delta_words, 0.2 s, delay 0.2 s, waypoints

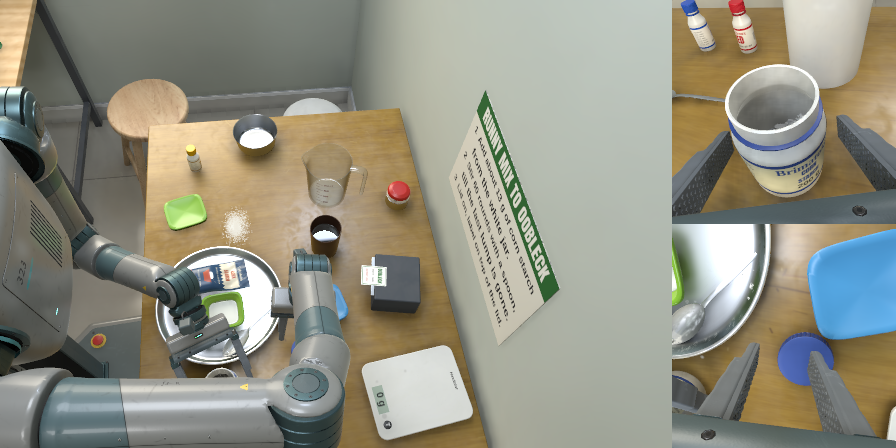R -24 1175 385, -10 99 -14, 99 11 1, 53. L -170 1197 253, 39 58 -72, -88 0 -47, 112. Base. Camera 1237, 5 87 50, 100 -6 0

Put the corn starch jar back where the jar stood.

R right 25 near 23 tipaway 8 ccw 17 tipright 4 open 52 L right 3 down 4 near 5 tipaway 0 close 40 B500500500
